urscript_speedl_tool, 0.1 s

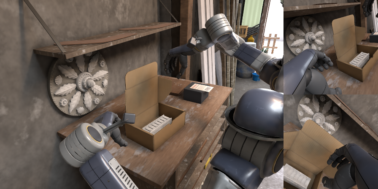R 111 275 768, -17 97 15, -72 -23 65, 31, tips 15 24 124, 21 70 126, 4 70 125, -13 71 122, -27 72 109. L -86 380 529, 34 82 47, 30 38 -88, 56, tips 15 -11 125, 21 -82 125, 4 -82 125, -13 -83 122, -27 -85 109. Base. Camera 559, -2 42 91, 100 6 0

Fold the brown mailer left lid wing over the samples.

speedl(in_tool([-0.034, 0.175, -0.101, -0.30, -0.03, -0.01]), a=5) # right
rq_move(171) # right
set_thumb([0.000, 0.000, 0.000]) # right
set_index([0.000, 0.000, 0.000]) # right
set_middle([0.000, 0.000, 0.000]) # right
set_ring([0.000, 0.000, 0.000]) # right
set_little([0.000, 0.000, 0.000]) # right
speedl(in_tool([0.000, 0.000, 0.000, 0.00, 0.00, 0.00]), a=5) # left
rq_move(106) # left
set_thumb([0.000, 0.000, 0.000]) # left
set_index([0.000, 0.000, 0.000]) # left
set_middle([0.000, 0.000, 0.000]) # left
set_ring([0.000, 0.000, 0.000]) # left
set_little([0.000, 0.000, 0.000]) # left
set_base([0.000, 0.000, 0.00])
